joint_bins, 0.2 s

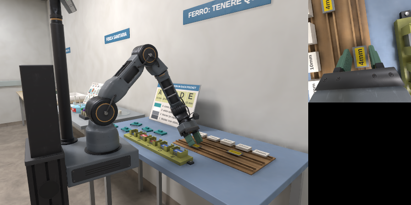R joints 0 36 114 -64 45 -44, 484 -123 33, 7 -64 -77, -99 -11 0, 46. Torso joints 524. Base. Camera -182 -823 395, 52 84 -17, 85 -53 -2

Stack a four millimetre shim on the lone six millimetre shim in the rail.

128 129 128 127 128 129 120 128 128 128 128
